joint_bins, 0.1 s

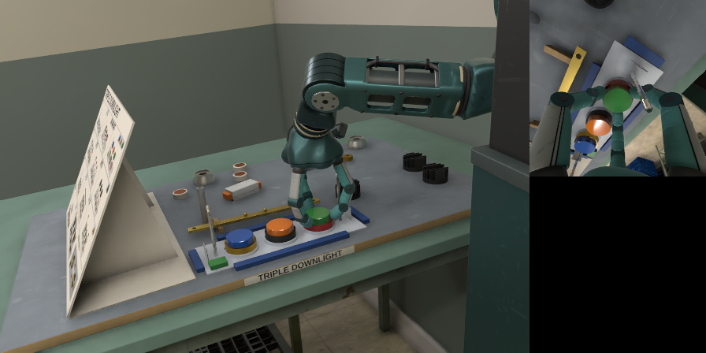R joints -69 -15 114 -35 -78 -119, 225 205 869, 1 0 -100, -99 -17 -1, 40, tips 0 -29 152, 25 14 152, -24 14 152. Torso joints 799. Base. Camera -470 389 1219, 92 -13 -36, -19 -98 -11

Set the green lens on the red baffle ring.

128 128 128 128 128 128 72 128 128 128 128 129 128 128 129 128 128 128 128 128
